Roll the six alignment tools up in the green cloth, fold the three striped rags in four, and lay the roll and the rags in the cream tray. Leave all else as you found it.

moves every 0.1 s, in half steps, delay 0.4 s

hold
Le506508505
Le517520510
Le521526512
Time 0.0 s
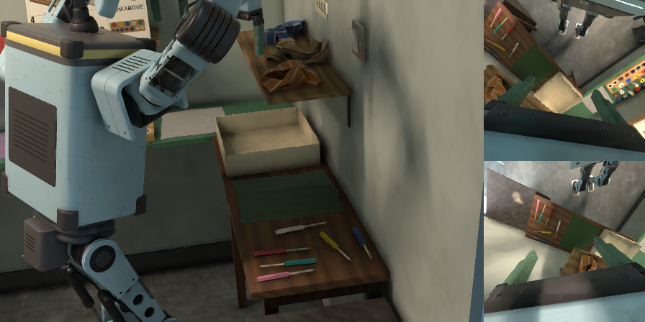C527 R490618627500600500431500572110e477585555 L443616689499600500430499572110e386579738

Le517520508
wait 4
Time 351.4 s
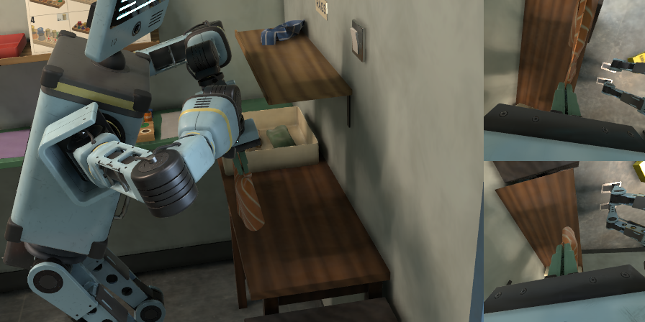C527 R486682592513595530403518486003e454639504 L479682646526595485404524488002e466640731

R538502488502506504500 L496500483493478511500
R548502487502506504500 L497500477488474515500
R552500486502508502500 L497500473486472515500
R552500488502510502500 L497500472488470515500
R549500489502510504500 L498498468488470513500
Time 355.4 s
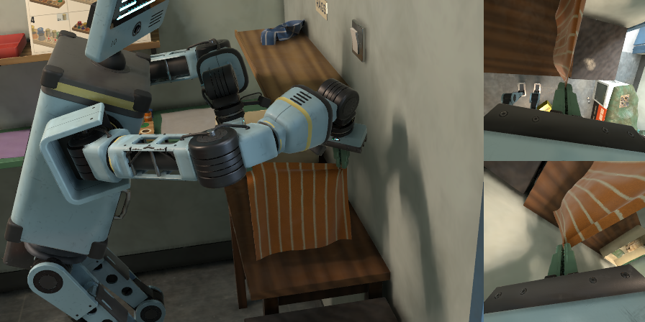C527 R545682592510592539412490546003e477639528 L489682592521596481501481402002e471639679

hold
hold
hold
hold
hold
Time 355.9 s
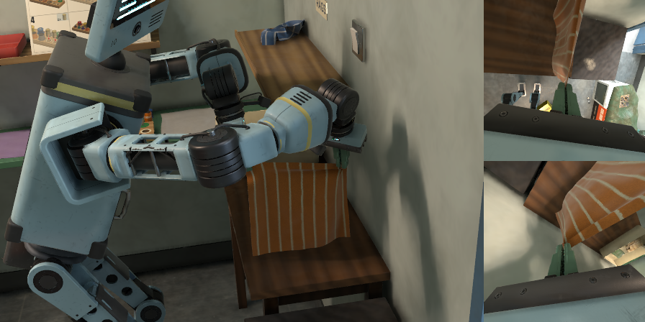C527 R545682592510592539412490546003e477639528 L489682592521596481501481402002e471639679

hold
hold
hold
hold
hold
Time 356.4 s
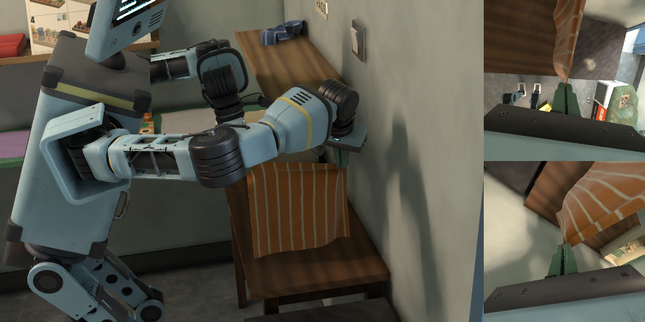C527 R545682592510592539412490546003e477639528 L489682592521596481501481402002e471639679

hold
hold
hold
hold
hold
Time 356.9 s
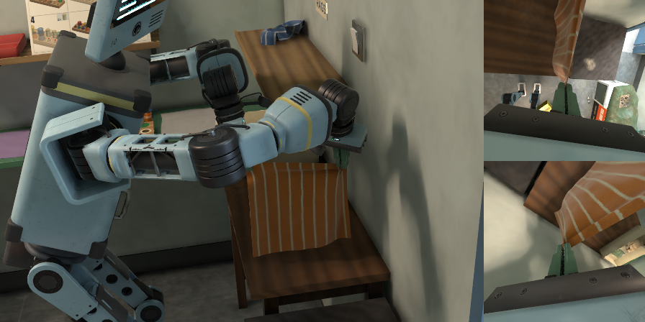C527 R545682592510592539412490546003e477639528 L489682592521596481501481402002e471639679

R503508508498500498500 L497506506498496502500
R504518519499500494500 L498516514496492504500
R502528532501498492500 L499526524491488505500
R503534541501496490500e511506513 L501532530491486505500
R501536544499496492500 L498534534492490503500
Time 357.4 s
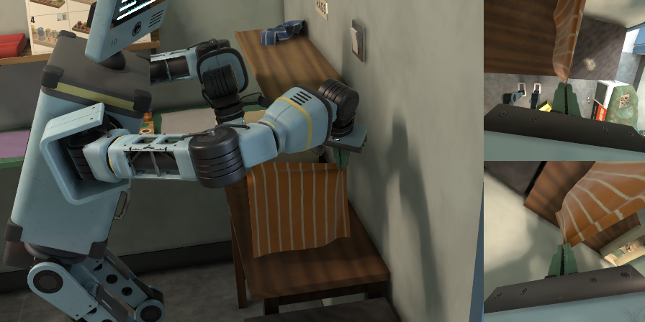C527 R545682593510592539412490546003e477639528 L489682592521596481502480402002e472639679

R497536544499496494500 L494534534492496501500
R495536546501494494500 L492534535494500501500
R495536546501494494500 L492536535494500501500
R495534546498494496500 L492536535494500501500
R495534546498494496500 L492534537494502499500
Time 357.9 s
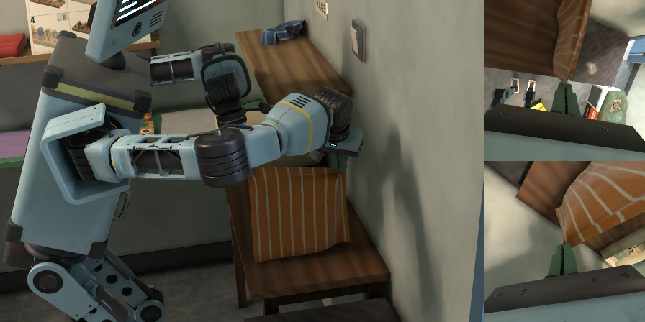C527 R545690602514591539410495544003e479641531 L490690599521595477513474404002e474644687

R495536546498494496500 L492534539494502499500
R495536546498494498500 L492536539496502500500
R495534546500494498500 L492536539496502500500
R495534546500492496500 L491536541494502499500e492520551
R493534543500492496500 L491536541494502501500
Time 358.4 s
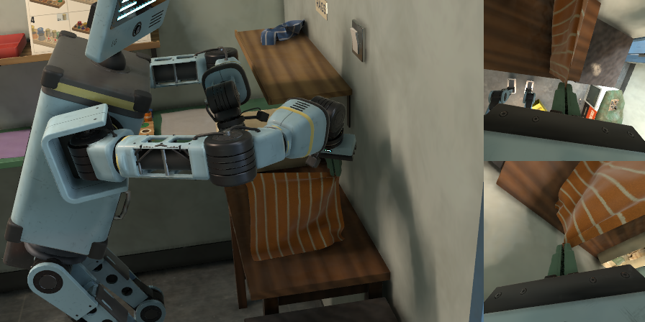C527 R544700615515591539408499538003e483645538 L488700609521593471513468406002e474653703

R493536543500494496500 L491536541496502502500
R495536542500494496500 L491536543496500500500
R495536544500494496500 L491536543494500499500
R495536544500494496500 L493536543494500499500
R495534542502492496500 L493534543496502500500
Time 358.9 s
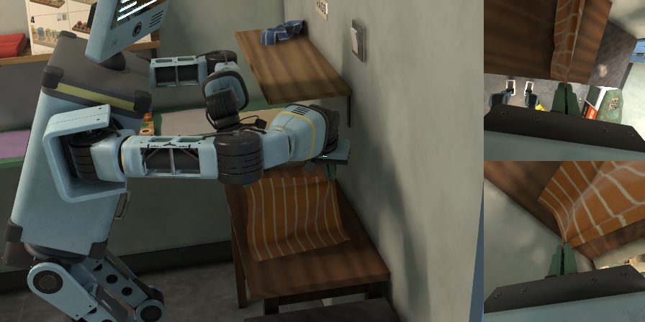C527 R542710627514591539405501532003e487650547 L487709620521592467512464408002e472659716

R495536542502492496500 L493534543496502500500
R495534542502492496500e506514535 L491536543496500500500
R493534543500492496500 L491534545496500500500
R495532544500492496500 L493532545496500500500e470514549
R495534544502492496500 L493532545496500502500e469512547
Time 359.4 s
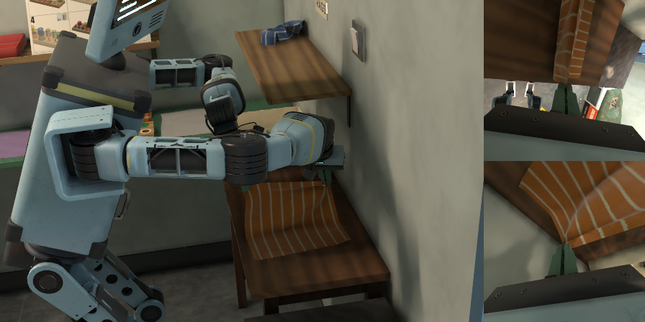C527 R541719639514590542403503526003e489656555 L485719632522590463512460409002e467666730

R495532546503490494500 L495530546496500500500e467514547
R495530546503490494500 L493530545496500500500e465514546
R493530545502490496500 L493532545496500500500e465512542
R495526548505488494500 L493528545496500500500
R493528547505488494500 L493528545496500500500
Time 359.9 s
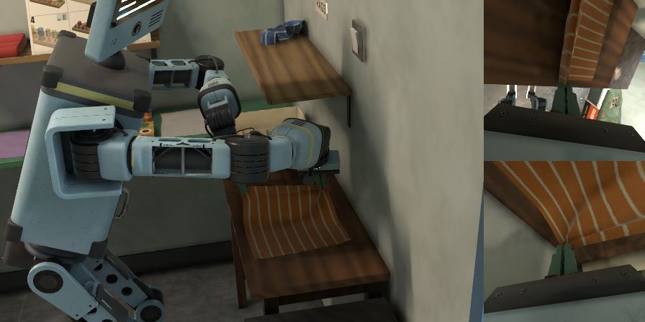C527 R539728651514589544402506517003e490660566 L483728644522589459512456411002e458671743

R494522538503490494500 L494522538
R497516526502494496500 L495516528
R500508514 L498508514
hold
hold
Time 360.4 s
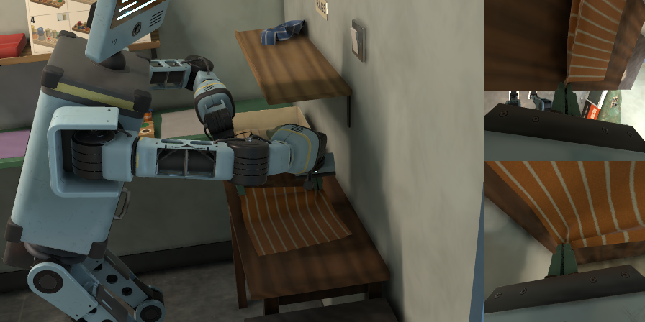C527 R537736663512587548401510507003e489667576 L482735656523587456511453412002e448674753

R500500498
hold
hold
hold
R499500508500498500500 L499500510
R498500516502498498500 L495500524498502500500
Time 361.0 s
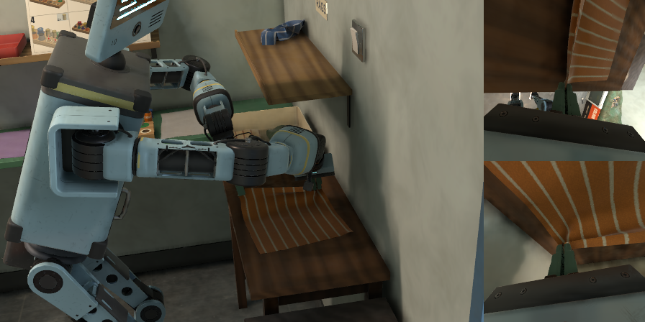C527 R537737665513587549401511506003e489668577 L481736658523587457512453412002e447674755

R495502526504496498500 L492500537498504498500
R492502533 L491500545500504498500e466482534
R492500537504496498500 L490500549500504498500e464480534
R494500534 L491500547500504498500e460484534
R495502526502498498500 L492502539e465490526
R498498520502498498500 L495500528500502500500e476490517
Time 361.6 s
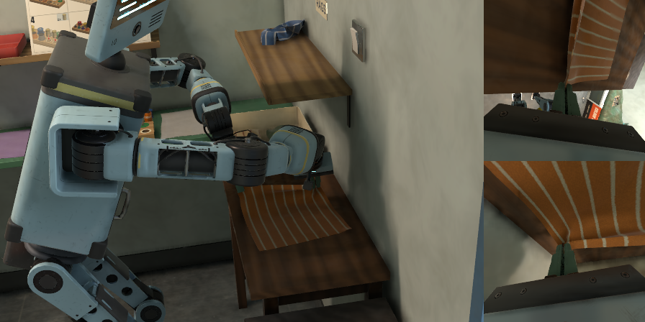C527 R536737670512586550401511504003e488670581 L480736665523587456509453412002e441672760

R499502510 L496502516500502500500
R500500504502500500500
hold
hold
hold
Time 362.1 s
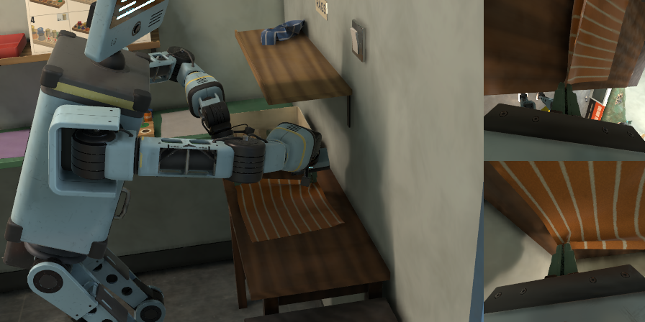C527 R535737676511584553401512502003e487671586 L479737674523587455507453412002e434669766

R502496496500500502500 L501494492508498501500
R503492492502502504500 L502488484516498504500
R504488484503502506500 L503480474524498505500
R502486480503502506500 L503476470528496505500
R502486480505502507500 L504478466530494505500
R504488480505502507500 L504484464528494505500e577478428
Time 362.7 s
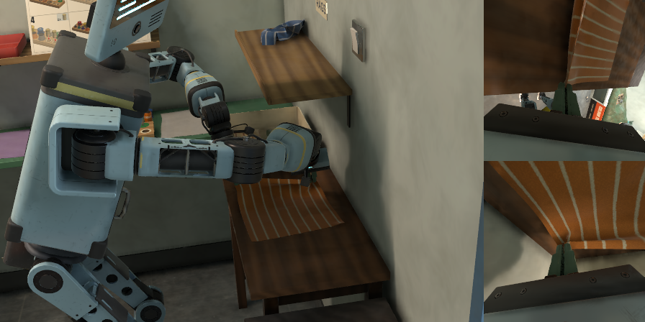C527 R535736676510584553401511502003e487671585 L479736673523588459507456410002e437668764

R504494478505502507500 L506490462526496505500e569480425
R507496475 L506494460524496505500
R507498475506500503500 L507496458522496502500
R505502472506500503500 L505498456520496502500
R505500470506502503500 L507498455518496504500
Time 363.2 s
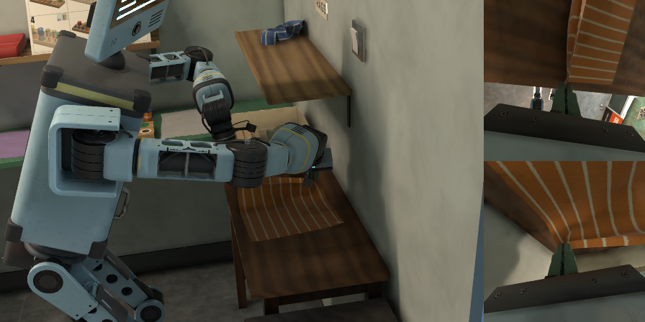C527 R536733671506582557400504504003e488671579 L480731664520597483512480403002e457664747

R507498471506502503500 L509498455518498504500
R507498471506502501500 L509498457518498502500
R507498471506500501500 L509500457516496502500
R510502469506500501500 L507502457516496502500
R509506471506500501500 L507506458516498502500
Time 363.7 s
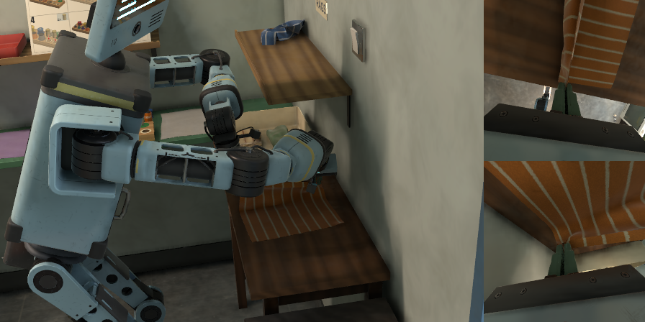C527 R537733663504579561400501506003e488672571 L482730653516599503516500401002e469663726

R508512469506500501500 L508514461514498502500
R510518467506500501500 L508520461514498502500e508504430
R510522469506500501500 L508526461512498501500e504506430
R508526469506500501500 L508528461512498501500
R510524469 L506530462512498501500
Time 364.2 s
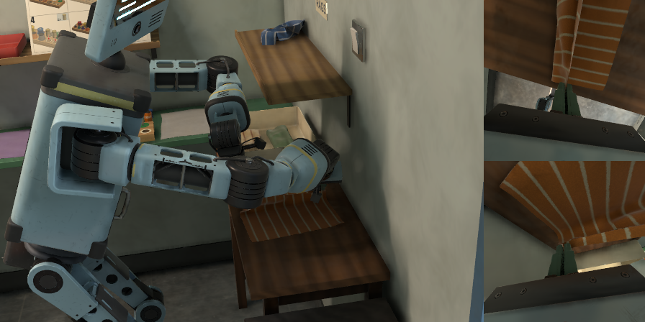C527 R539733655504576565400500506003e487675563 L484731641515597519519516403002e473663706

R508528469504500500500 L506530464510498501500
R509526471506500501500 L508532467510498501500
R507526475506500501500 L508534469508498501500
R506522481 L505530474506498501500
R506516487502500498500 L504522482504500500500
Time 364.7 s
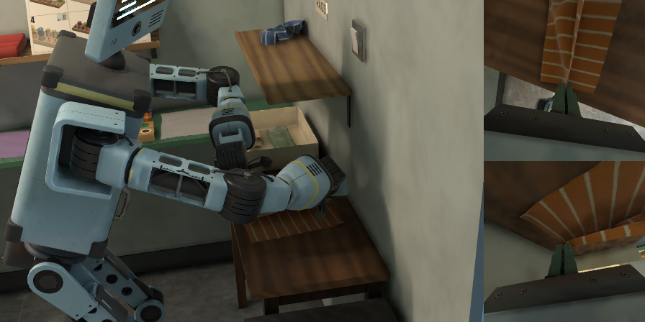C527 R541739646503573568400499505003e485681558 L486738631513594531521528406002e473666688

R503508492 L503512492
L500506498500500500500
R502500502
hold
R502500500500500502507 L500500500500500500510
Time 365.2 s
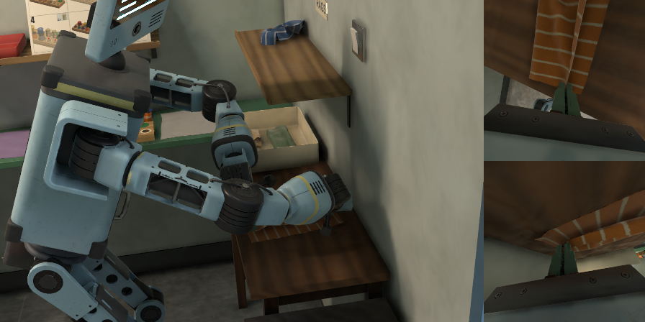C527 R542744641502570571400499504003e483685557 L488744625512592537522534409002e471670678

R500502498 L500502496500500500506
R500502496500500500514 L501502492500500500509
R501504494 L503504490498500500500
R501502494500500500507 L503504488496500500506
R501502494 L504502486490500499500
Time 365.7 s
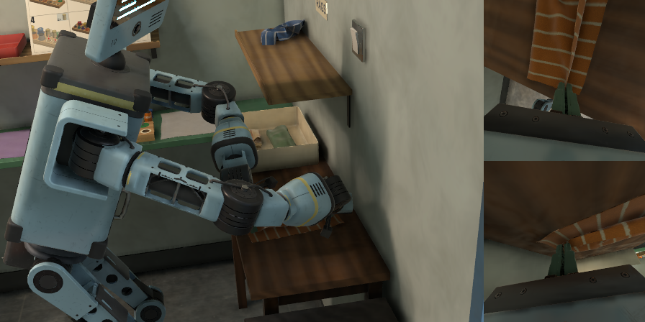C527 R543745640502570571400498504009e483685557 L488745624512592537523534409012e470671677

R501500490 L502500482486500498500
R504498482 L502500480484500498500
R503494474500500500504 L503496476482500498500
R502490466 L504488480482500498500
R503482460 L504478486482500498506
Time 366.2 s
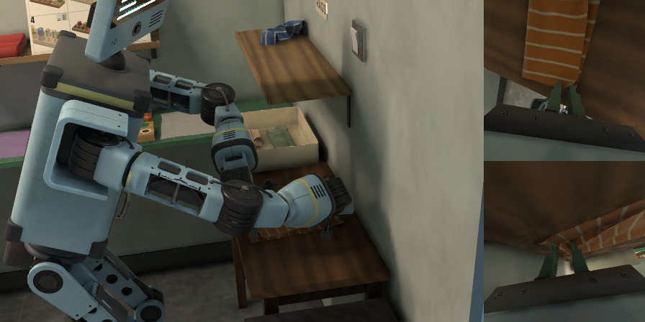C527 R543745639502570571400498504024e483685556 L488745621513593534523531408018e470671676

R501476460 L501468492480500496500
R499470460500500500504 L500460500478500496505
R498470464 L497460508476500497500
R497470470 L495462511478500498504
R496476479 L493470511484500498500
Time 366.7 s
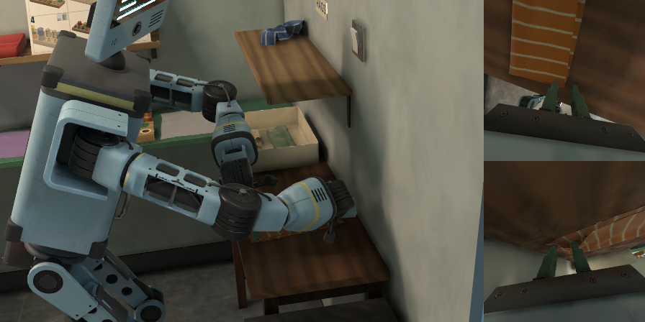C527 R544742630502570571400498504028e481683548 L489742616515597517523513404024e472670683

R497482488 L493480507488500499500
R499492494
R500498498 L500498502
L500500500
hold
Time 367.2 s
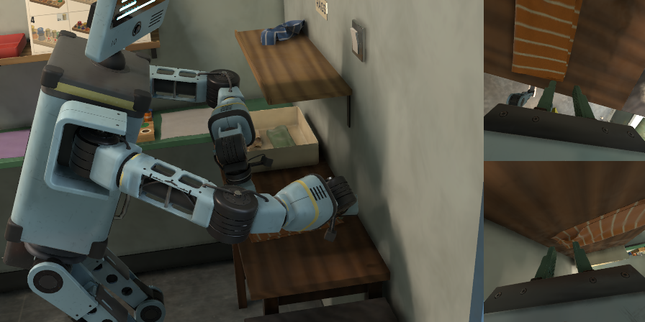C527 R543735622502570571400498504032e480679540 L488732618518598499523494403033e473667696

R500500502498500500495 L500500502
R499502510494498495500 L498498516496502500500
R498502522487496492491 L498494536494504499504
R496502536479494488500 L497492558490504499500
R497502546474494485494 L496490574488504499500
R495504548472492485500 L493490580486502498500
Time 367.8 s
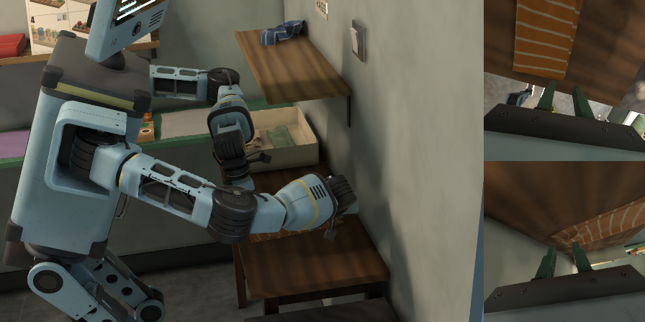C527 R543734622502571571400499504028e480678541 L488732619518598497523493403033e473667699

R495502548471492487496 L493492580488502499504e472494604
R495504546473492487500 L493494580488502499500e465492599
R495506546475494489500 L495494578488502499500
R495510544475494489500 L495496578488500499500
R493514545477492491493 L497496576488500499504
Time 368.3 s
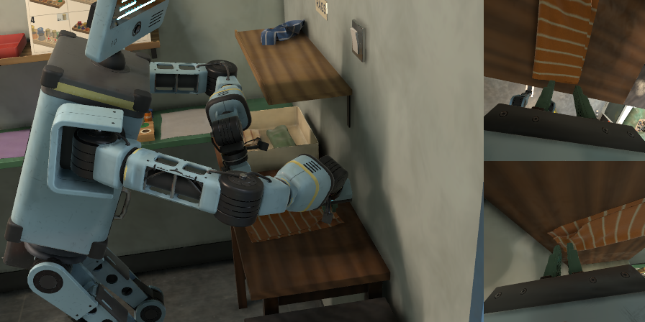C527 R541735632507584554401511497007e486671551 L487729636519597486520482404041e469666724

R495516546477492493500 L497496576490500499500
R493520543479492494500 L498496572490500499500e441492574
R494520534483494494500 L497498560492500499500e449490559
R495514524488496497500 L499500542494500499500
R499506512494498499500 L502500520
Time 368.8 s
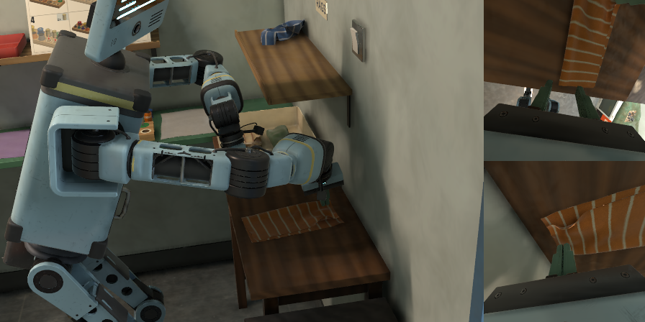C527 R540738645512593534403518487000e489667569 L486728658520595475519471406045e455666749

L501500506
L500500500
hold
R502500500498500498511
R506500497494502497500
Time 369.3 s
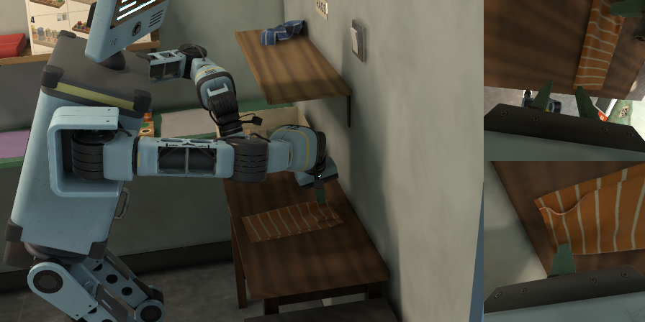C527 R539742652514596523404519480000e489667579 L485727669521593469519465408045e446665758

R511502493489504495527
R519506488483506492500
R524508487479506492516
R519510488481506492500
R513512491487504494500
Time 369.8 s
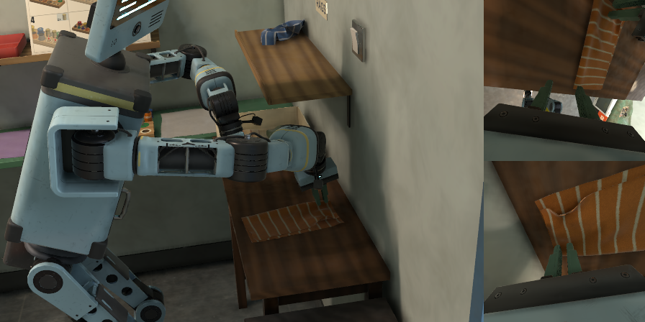C527 R540742651515597520404519481017e489667581 L485727669521593470519466408045e446665758

R506514497494502497500
R502516498
R500514498
R498510500
R494508499500500502500
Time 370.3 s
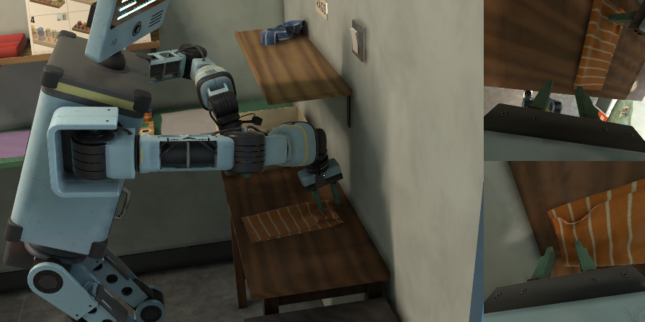C527 R544745648522597504404522482040e488667589 L485727669521593470519466408045e446665758

R490504499499500506500
R488506499497500510500
R488508499496500514500
R486508496496500518500
R485510494496500520500
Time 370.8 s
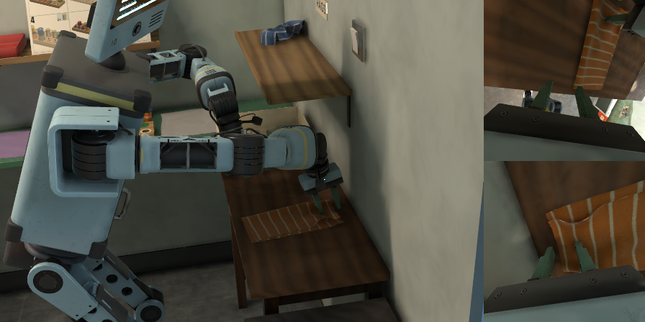C527 R544747648521598504404522482040e487668589 L485727669521593470519466408045e446665758

R486510496496500520500
R488510497496500520500
R490508497496500516500
R492508497499500512500
R494506499
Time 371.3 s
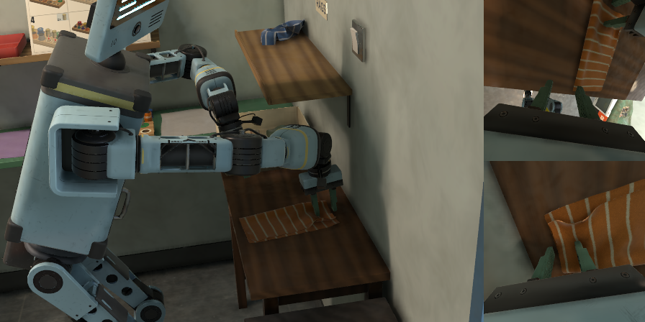C527 R541748647507600501402507481040e485671595 L485727669521593470519466408045e446665758

hold
hold
hold
R498504498498500500497
R498504498498500500493
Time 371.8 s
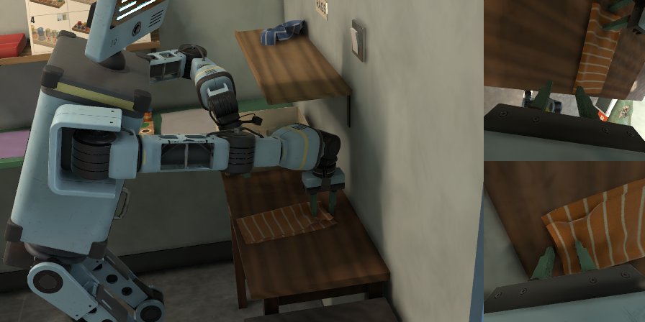C527 R539749647496600500402496481040e482673602 L485727669521593470519466408045e446665758

R496504500500500500500
R494504499500500500490
R496504498500500498500
R498506498500500496495
R498504498501500494500
R498504498503500490496
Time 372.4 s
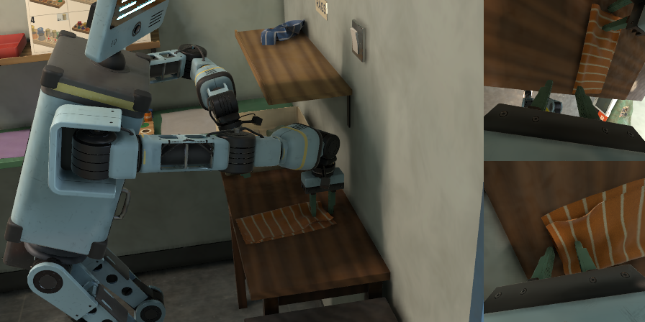C527 R539749647496600499402496482040e482673602 L485727669521593470519466408045e446665758

R498502498504500484500
R498502500504500480494
R496502500504500480500
R496500500504500478494
R494500499505500476500e510476465
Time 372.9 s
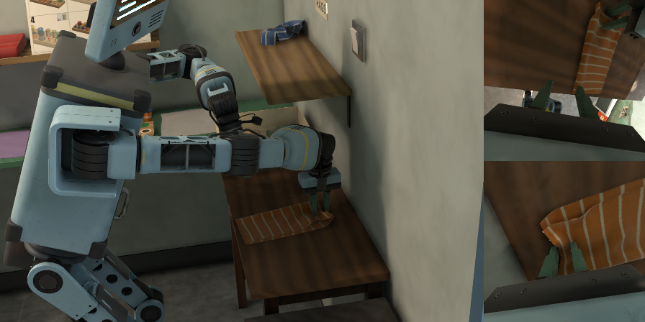C527 R537749647502600501402502482023e486671592 L485727669521593470519466408045e446665758

R492502499505500476495
R492502499504500478500
R494502497504500482495
R494502499504500484500
R494502499504500486500
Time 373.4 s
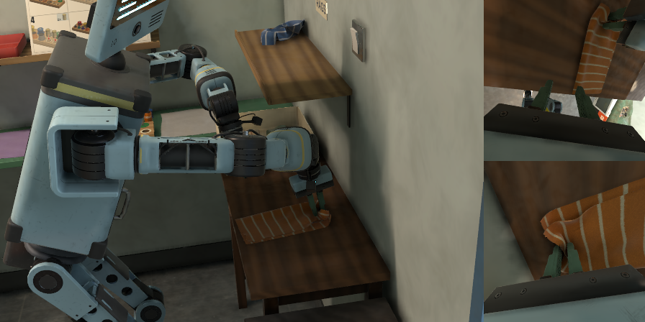C527 R536748646522597504404522482008e489665582 L485727669521593470519466408045e446665758

R496504500503500490500
R496504500503500494500
hold
hold
hold
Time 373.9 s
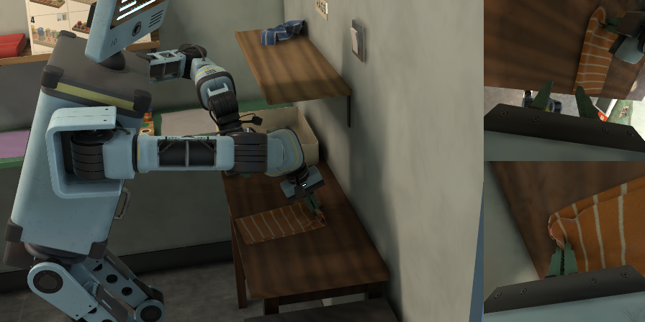C527 R535748646537593507409537483003e490663578 L485727669521593470519466408045e446665758

hold
R498496498498498500500
R496486498498496502500
R492472497500494502500
R486464496502492502500e504468482
R483462494502490502500
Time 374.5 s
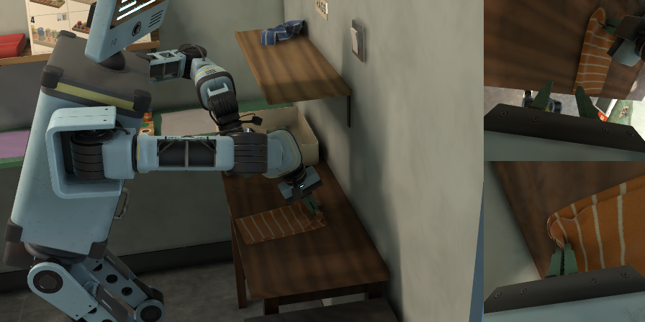C527 R534748646538592507410539483003e490663578 L485727669521593470519466408045e446665758

R480462496502490502500
R476464495504490500500
R472468495504490500500
R471474493504492498500
R469478492504492498500
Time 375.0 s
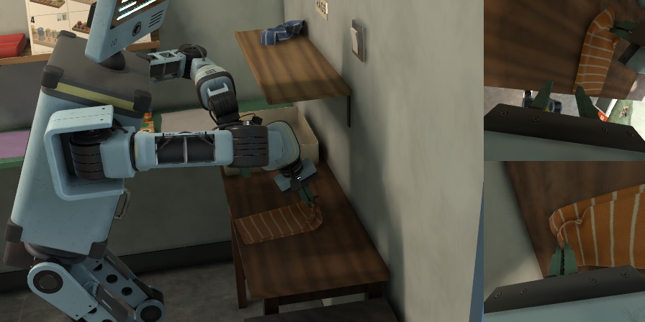C527 R530738645536593511410538476003e491656573 L485727669521593470519466408045e446665758

R465480492504492498500e498496468
R463482492504492496500e496510463
R461488490502492496500e496520463
R461488492502492496500e496526465
R459492491504494498500e494530467
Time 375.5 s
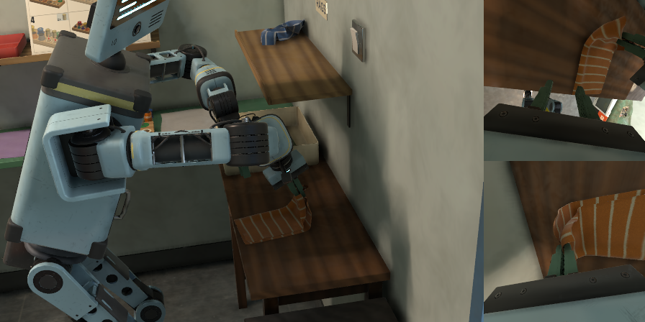C527 R523732643536592517413540471003e490651566 L485727669521593470519466408045e446665758

R461494492504496498500e493530473
R461500490502498498500e493536477
R461508490500500498500e492544481
R463510490500500496500e488552483
R461514492e486560484
